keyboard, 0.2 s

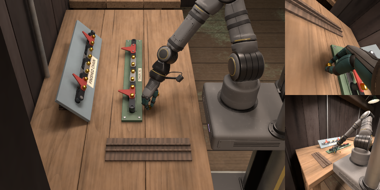R 31 971 1005, 0 100 0, -70 0 -71, 3, tips 13 28 105, 13 50 106, 6 37 56. Base. Camera 984, 0 67 74, 100 0 0

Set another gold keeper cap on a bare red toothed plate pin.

> r6 w1 x3 middle 0 0 -1
